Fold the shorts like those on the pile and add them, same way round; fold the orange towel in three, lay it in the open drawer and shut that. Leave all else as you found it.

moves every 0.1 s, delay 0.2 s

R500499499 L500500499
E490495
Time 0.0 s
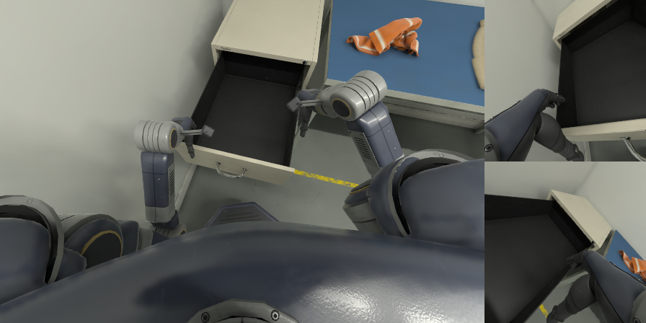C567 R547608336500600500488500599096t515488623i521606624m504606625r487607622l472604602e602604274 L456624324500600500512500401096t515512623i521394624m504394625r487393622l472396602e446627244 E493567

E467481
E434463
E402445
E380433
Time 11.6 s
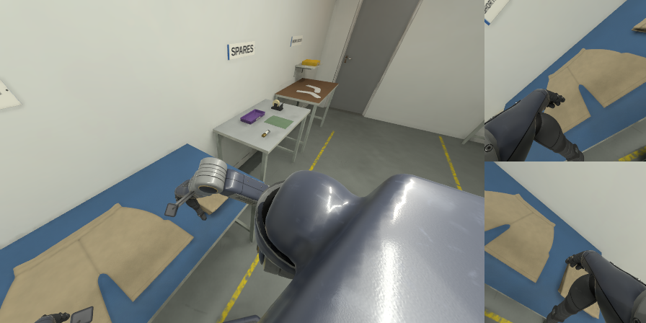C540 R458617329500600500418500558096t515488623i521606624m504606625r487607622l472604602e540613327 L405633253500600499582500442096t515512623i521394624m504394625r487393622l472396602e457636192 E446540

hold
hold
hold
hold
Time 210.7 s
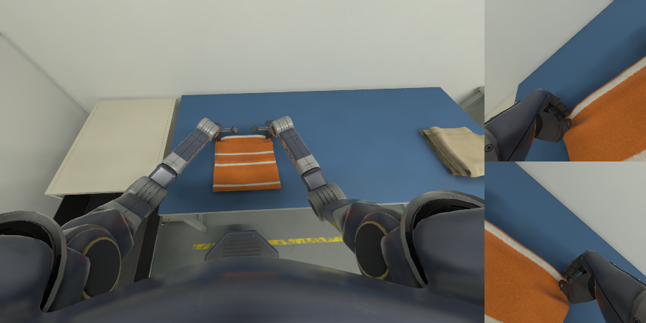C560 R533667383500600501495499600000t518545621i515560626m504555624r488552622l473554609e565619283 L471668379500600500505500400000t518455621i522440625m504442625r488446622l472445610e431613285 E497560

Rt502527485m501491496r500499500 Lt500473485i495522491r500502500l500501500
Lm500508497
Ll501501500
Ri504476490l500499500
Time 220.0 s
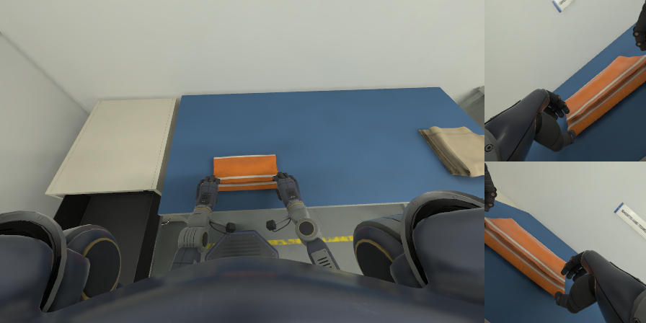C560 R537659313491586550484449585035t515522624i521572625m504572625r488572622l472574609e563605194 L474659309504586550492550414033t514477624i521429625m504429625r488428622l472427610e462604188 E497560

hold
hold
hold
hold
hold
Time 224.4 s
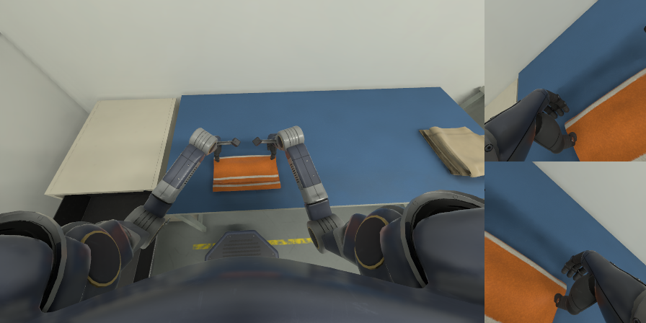C560 R534657352500599488495512599041t515519624i521575625m504575625r487576622l472578609e563627263 L473657348501599488505488401041t515482624i521425625m504425625r487424622l473423610e430623266 E497560

R500512499 L500512499
R500512499501500500500 L500512499501500500500
R500511499 L500512499
R500510499501500500500 L500510499
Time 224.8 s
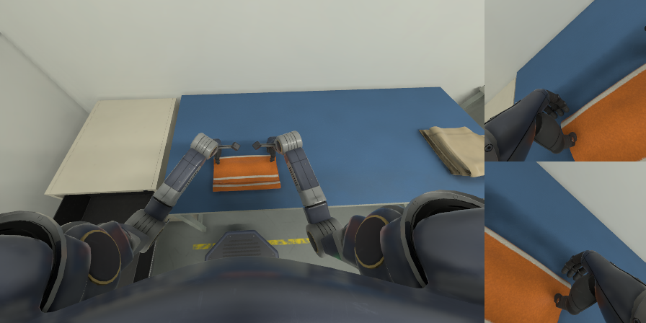C560 R534662352500599489495511599041t515519624i521575625m504575625r487576622l472578609e562627260 L473662348501599489505489401041t515482624i521425625m504425625r487424622l473423610e430624264 E497560

R500508499 L500507499
hold
R500502499t501499501 L500502499t500500501
hold
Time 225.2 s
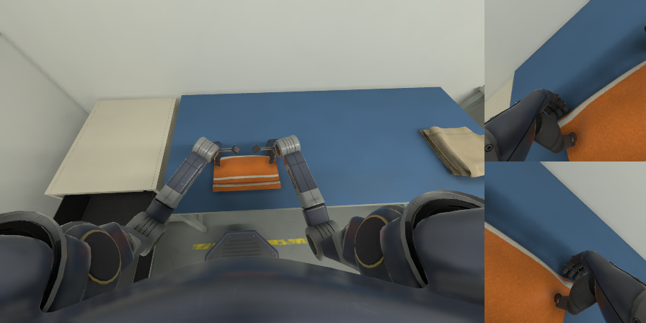C560 R534666352500600491495509599042t514519624i521575625m504575625r487576622l472578609e561628258 L473666348501599490505490401041t515482624i521425625m504425625r487424622l473423610e431624262 E497560

hold
R500502497r500497500l501497500 L500501498r500503500l500502500
R500502496499500500500t501507499i500497500m500498500r500494500l501495500 L500501497t500494499i500503500m500502500r500507500l500506500
R500502496t500503500m500497500r500497500l500497500 L500501496499500500500t500497500m500503500r500503500l500501500
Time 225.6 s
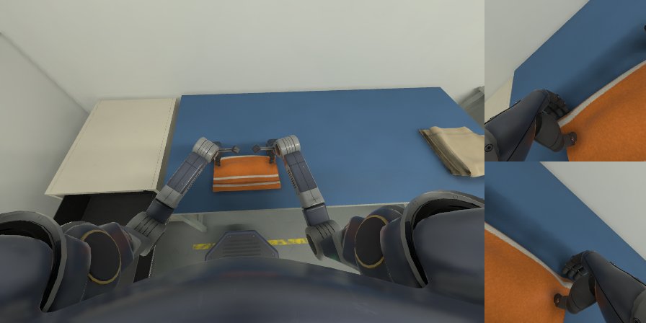C560 R534666352500600491495509599042t515518624i521575625m504575625r487576622l472578609e562628259 L473666348501599490505490401041t515481625i521425625m504425625r487424622l473423610e431624262 E497560

R500502496499500500500t501508499i500496500m500498500r500497500l500497500 L500501496t500492499i500504500r500504500l500504500
R500502496499500500500t502519496i499491499m500495499r500498500l500497500 L500501496499500500500t501481495i499509498m500505498r500503500l500503500
R500502496499500500500t503532489i499484496m500491498r500497500l500496500 L500501496t503468489i499517496m500509497r500504500l500505500
R500502497499500500500t504534487i499482495m500489497r500496500l500496500 L500501497499500500500t504465486i499518495m500511497r500504500l500504500
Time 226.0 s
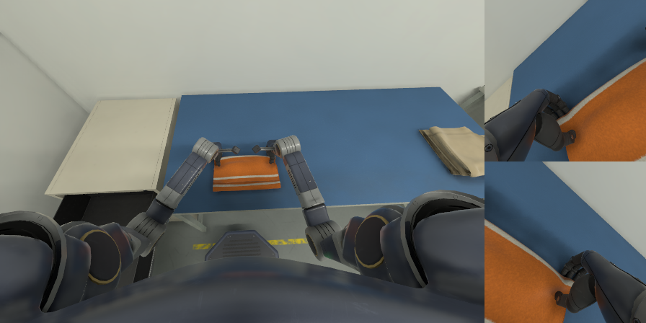C560 R534666351500599489495511599034t515524624i521571625m504573625r487571622l472573609e561628259 L473666347501599489505489401033t515476624i521429625m504428625r487429622l473427610e431624262 E497560

R500502497498500500500t503526489i500485495m500490498r500495500l500495500 L500501497498500500500t503475489i500515495m500509498r500504500l500504500
R500501497t502519492i500486496m501492498r500494500l500495500 L500500497498500500500t502482492i500514496m500508499r500504500l500505500
R500501496498500500500i500485496m501492498r500495500l500495500 L500500496498500500500t502482492m500508498r500504500l500505500
R500501495497500499500r500496500l500496500 L500500496498500500500m500508498r500504500
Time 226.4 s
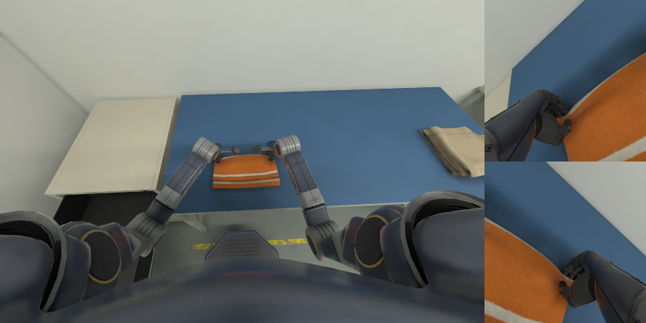C560 R534667350500599487495513599007t517543619i521563624m504565624r488566622l472568609e561628258 L473666346501599486505486401006t517457619i521437624m504434624r487435622l473432610e431625262 E497560

R500501495497500499500t502519491i499483495m500491498r500496500l500497500 L500501496497500500500t502480491i499516495m501509497r500504500l500504500
R500502496497500500500l500497500 L500501496497500500500t502481491
R500502496496500500500t502521490i499483494m500491497 L500501496497500500500t502480490i499517494m501510497r500502500
R500502495t502523488i500481493m500490496r500498500l500498500 L500501496t502478489i499518494m500511497r500502500l500502500
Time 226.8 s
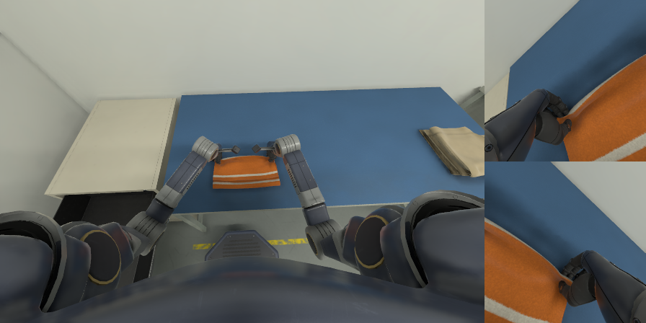C560 R534666349501599484495516599006t517543620i521563625m504563624r487561622l472563609e562628259 L473666345501599483505483402005t517457620i521437624m504436624r487439622l472438610e431624262 E497560

R500502494t502524488i500480493r500498500l500498500 L500501496t502477488
Rr500498500 L500501496i499519493r500502500
Rm501490496 Lt503476487i499519493m500511496l500501500
Rt502525487i498480492m501489496r500498500l500499500 Lr500502500
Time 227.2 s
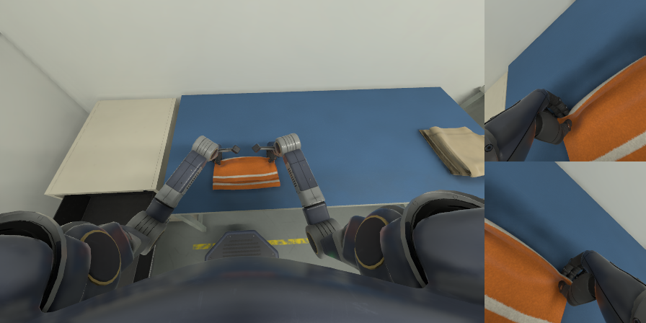C560 R534666347501598481495519598005t518543621i522562625m504563625r487558622l472560609e562628260 L473666344501598481505481402004t517457621i521438625m504437625r487441622l472440610e431624262 E497560

Lt503475487i499519493l500501500
Ri498479492 Lm501511496l500501500
Rm500489496l500499500 Li499520493
Lt503474486i499520492r500502499l500501500
Lm501512495l500501500
Rt502526486i499478492r500499500 Li498520492l500502500
Rl501499500
R501501498m501489496 L501501498
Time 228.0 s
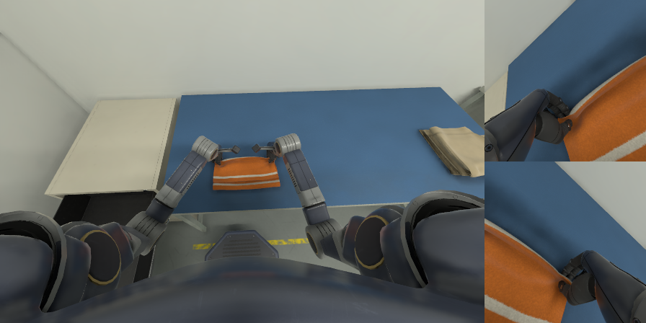C560 R534666348501598481495519598004t517543621i521562625m504562625r487556622l472558609e562628260 L473666344501598481505481402003t518457621i523439625m505438625r487444622l472442610e431624262 E497560

R501496497501500500500r500499500 L501496497t502473486
R500490495502500500500m500488495 L501489497502500500500
R500484495503500500500t502528485i498478491l500499500 L500483496504500500500r500502500
R500481495504500500500r500499500 L500480494504500501500i497521491
R500479494504500500500m501489495 L500478494504500501500m500513495
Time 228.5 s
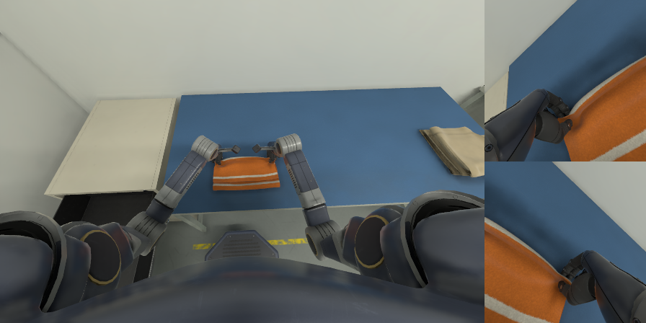C560 R534664347501599483495517598004t518543621i522562626m504561625r487555622l473557609e561628258 L473664343501598482505482402003t518457621i523439626m505438625r487444622l472443610e431624261 E497560

R501477493504500500500i501477491 L500477493505500500500e498500496
R501476491505500500500 L500476491505500500500e499501492
R500475488506500500500 L500476489506500500500t502473485e503503489
R500475486507500500500m501488495r500499499 L501475486507500501500
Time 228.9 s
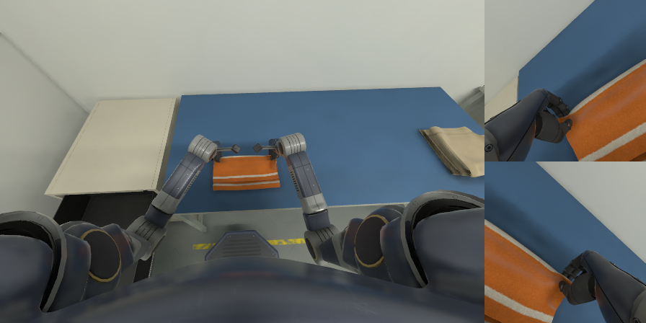C560 R535655345501599489495511599004t516543621i519562626m503560625r487555622l473556609e560628255 L473655341501599489505489401003t518457621i523439626m505438626r487445622l472443610e431625259 E497560

R500475484507500501500 L500475484506500501500
R500475484506500501500l500499500 L500475484506500500500
R500475486506500500500t502528485 L500476486507500500500
R499475490506499500500 L499476489506501501500
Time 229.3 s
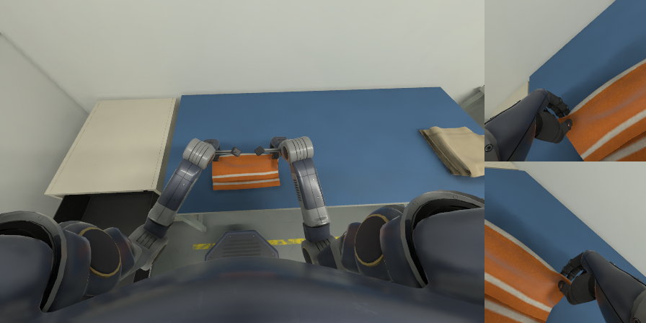C560 R535644340500600499495501600003t518543621i522562626m504561626r487554621l473556609e557629248 L474644336500600498505498400003t518456621i523439626m505438626r487445622l472443610e434627253 E497560

R498476492506499500500i498476490 L498475492505501501500i497522491
R497477495505499500500 L498476495505501500500
R495477496504499500500m501487494r500499500 L496477496505502500500l500501500
R494478496504498501500 L494479496504502500500
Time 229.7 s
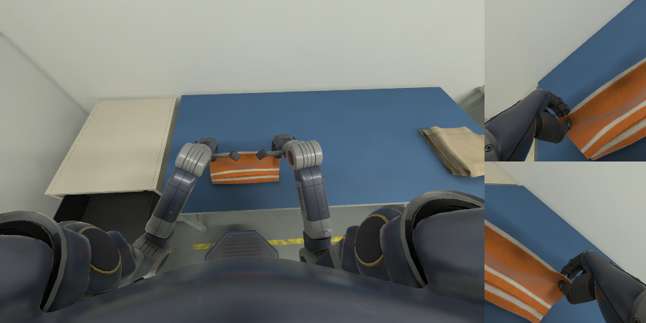C560 R534634336500600508494492599003t518544621i523563626m504561626r487554621l473555609e555629244 L473633332499600508505508400003t518456621i523438626m505438626r487445622l472443610e437628249 E497560

R495480497504498501500 L494480497504501500500
R495483497504499500500 L495483497504501500500
R495486498503499500500 L496486497503501500500
R497491498 L497492498
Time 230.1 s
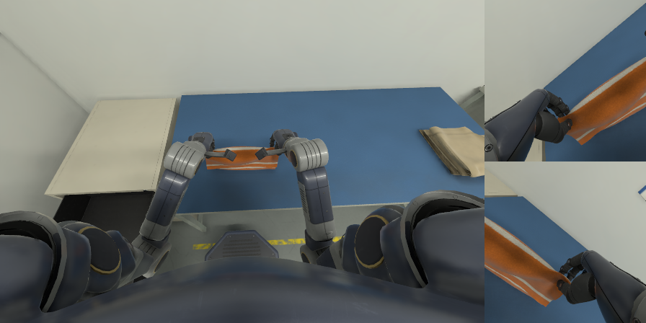C560 R532624335499599515492485599003t521544622i527562626m504560626r487553621l473555609e556629247 L471624331500599514502514401003t518456621i523438626m505438626r487445622l472444610e436628250 E497560

hold
hold
L500499499
hold
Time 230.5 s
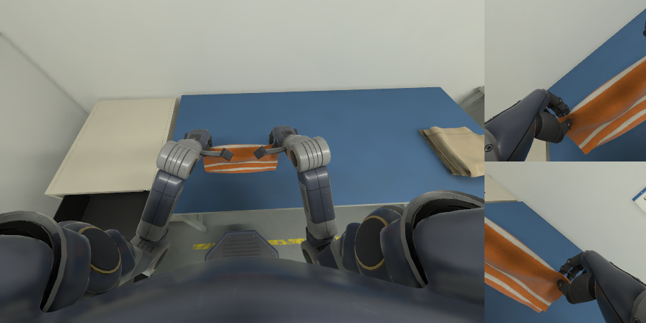C560 R531620334499598517491483598003t521544622i527562626m504560626r487553621l473555609e558629250 L470620331500599517502517401002t518456621i523438626m505438626r487445622l472444610e435627251 E497560

hold
hold
hold
hold
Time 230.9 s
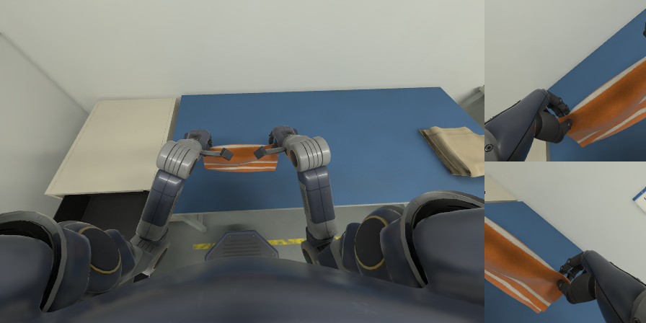C560 R531620334499599517491483598003t521544622i527562626m504560626r487553621l473555609e557629250 L470620331500599517502517401002t518456621i523438626m505438626r487445622l472444610e435627251 E497560

hold
hold
hold
hold
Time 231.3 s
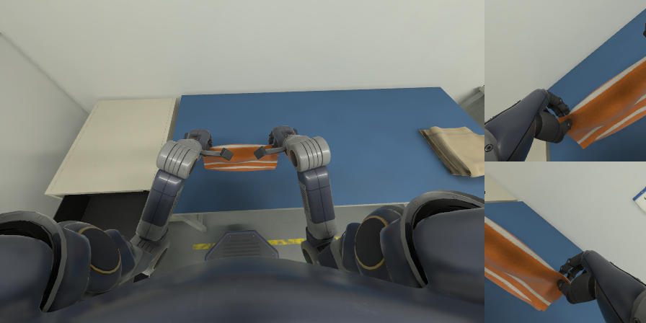C560 R531620334499599517491483598003t521544622i527562626m504560626r487553621l473555609e557629250 L470620331500599517502517401002t518456621i523438626m505438626r487445622l472444610e435627251 E497560

hold
hold
hold
hold
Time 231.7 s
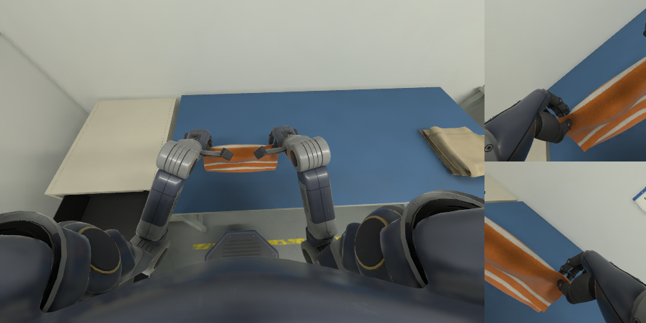C560 R531620334499599517491483598003t521544622i527562626m504560626r487553621l473555609e557629250 L470620331500599517502517401002t518456621i523438626m505438626r487445622l472444610e435627251 E497560

B496502500
B488504500
B478506500
L499498495501500500500 B468509500
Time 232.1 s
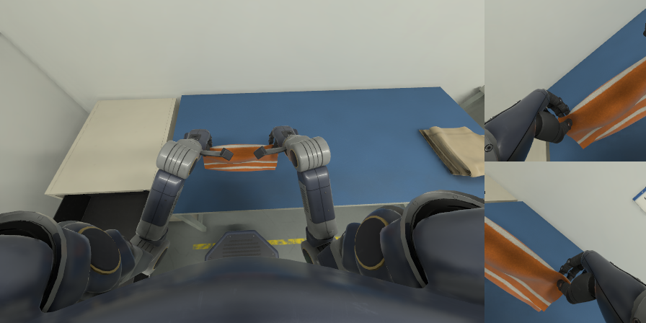C560 R531621334499599517491483598003t521544622i527562626m504560626r487553621l473555609e557629249 L470620330500599517502517401002t518456621i523438626m505438626r487445622l472444610e435627250 E497560

B459512500
R499498497501500500500 B451514500
R499499499 B445515500
B441517500
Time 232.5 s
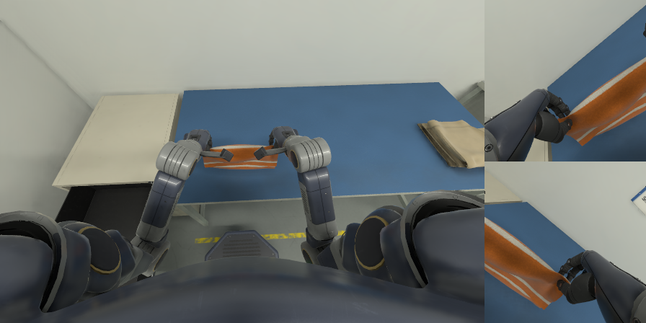C560 R531620333498599517491483598003t521544622i527562626m504560626r487553621l473555609e557629248 L470620330499599517502517401003t518456621i523438626m505438626r487445622l472444610e435627249 E497560

B438518500
B436518499
B435518499
B437518500
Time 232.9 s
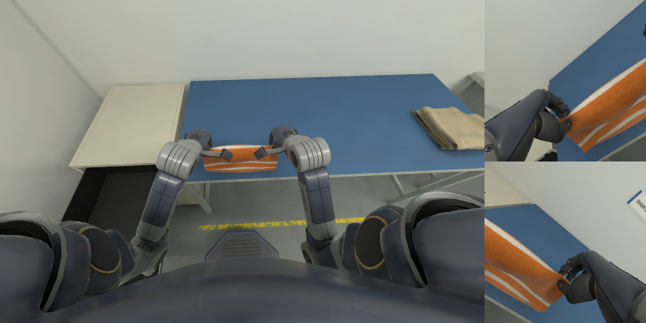C560 R531620334498598517491483598003t521544622i527562626m504560626r487553621l473555609e557629249 L470620330500599517502517401003t518456621i523438626m505438626r487445622l472444610e435627250 E497560

B441517500
B446515500
B452514500
B460512500
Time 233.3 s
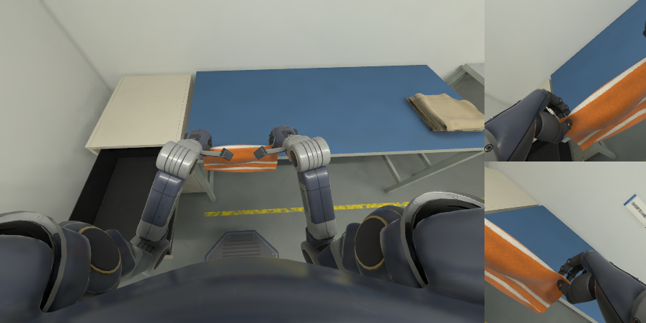C560 R531620335498598518491482598003t521544622i527562626m504560626r487553621l473555609e557629250 L470620331500598517502517402002t518456621i523438626m505438626r487445622l472444610e435628252 E497560

B468509500
B477506500
B488503500
B496503500
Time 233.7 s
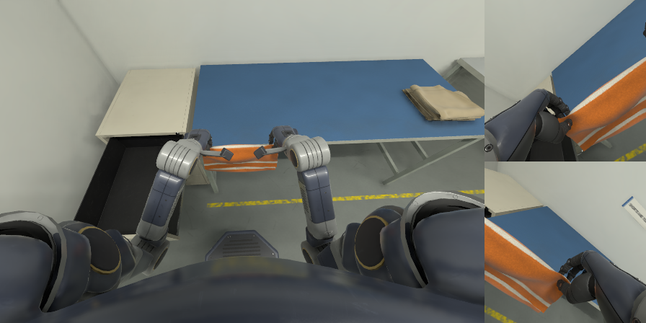C560 R531620335499598518491482598003t521544622i527562626m504560626r487553621l473555609e558629251 L470620331500598517502517402002t518456621i523438626m505438626r487445622l472444610e435628252 E497560

B499507500
B499514500
B497522500
B495530500
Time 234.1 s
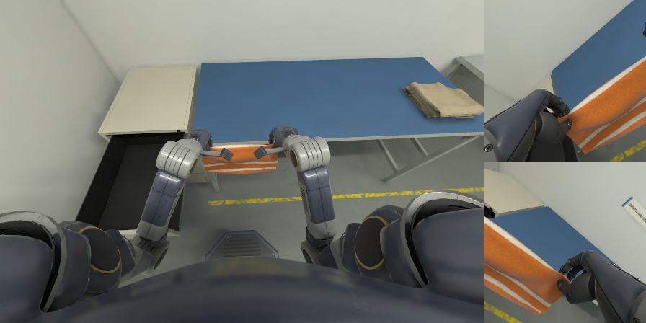C560 R530621334498598517491482598003t521544622i527562626m504560626r487553621l473555609e556629249 L469620331499599517502517401002t518456621i523438626m505438626r487445622l472444610e434627251 E497560

B494537500
B493544500
B492550500
B492555500
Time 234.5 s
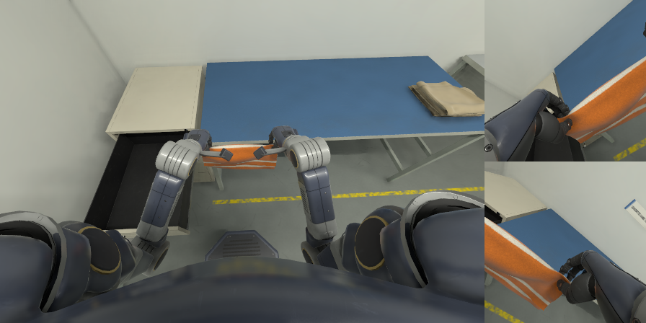C560 R530620334498598518491482598003t521544622i527562626m504560626r487553621l473555609e557629250 L469620330499599517502517402002t518456621i523438626m505438626r487445622l472444610e435628251 E497560

B491559500
B490563500
B490566500
B490568500
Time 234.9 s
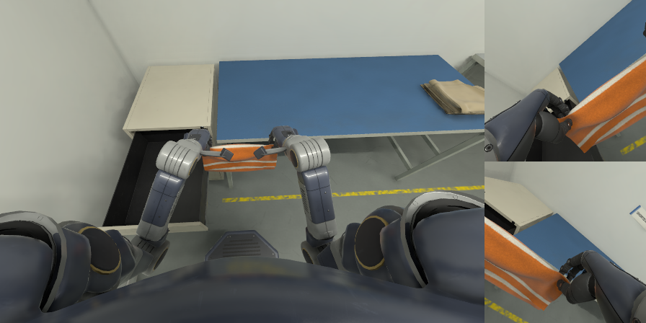C560 R531621334498598517491483598003t521544622i527562626m504560626r487553621l473555609e553629249 L469620330499599517502517401003t518456621i523438626m505438626r487445622l472444610e431627250 E497560

B489569500
B489569500
B490568500
B490566500
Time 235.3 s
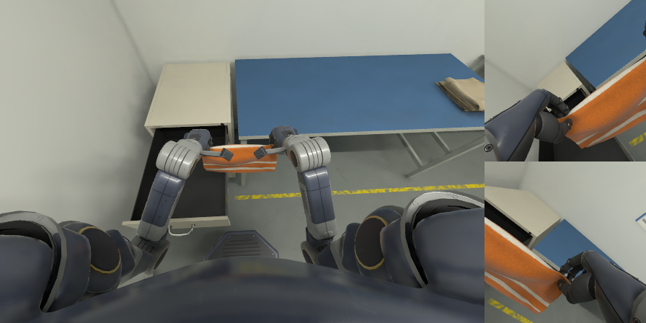C560 R531620334498598517491483598003t521544622i527562626m504560626r487553621l473555609e557629249 L470620330500599517502517401003t518456621i523438626m505438626r487445622l472444610e435627251 E497560

B490563500
B491559500
B491555500
B492550500
